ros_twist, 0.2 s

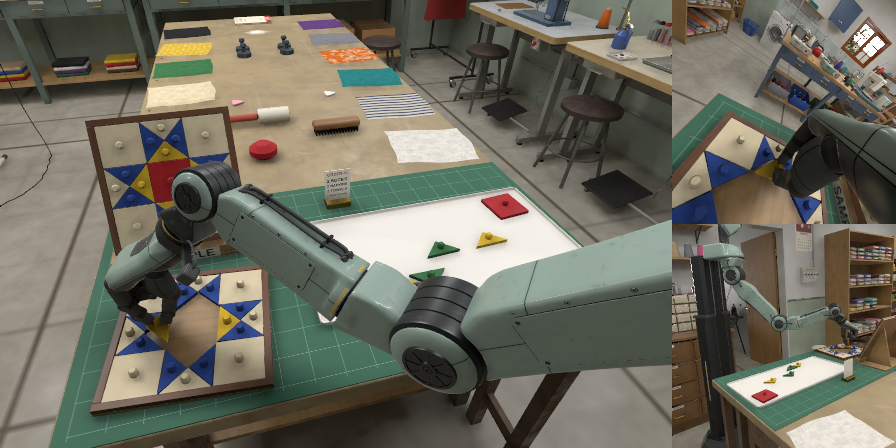R 748 231 51, 0 1 -100, 72 69 0, 1, tips 20 42 148, 21 70 150, 9 54 76, -14 52 67. Base. Camera 245 339 583, 53 -57 -63, -73 -69 0

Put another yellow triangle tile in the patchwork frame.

twist: {linear: {x: -0.001, y: -0.002, z: -0.047}, angular: {x: -0.01, y: 0.01, z: -0.13}}
gripper: {position: 0.000}
thumb: {thumb_x: 0.000, thumb_y: 0.000, thumb_z: 0.000}
index: {index_x: 0.000, index_y: 0.000, index_z: 0.000}
middle: {middle_x: 0.000, middle_y: 0.000, middle_z: 0.000}
ring: {ring_x: 0.000, ring_y: 0.000, ring_z: 0.000}
cmd_vel: {linear: {x: 0.000, y: 0.000}, angular: {z: 0.00}}
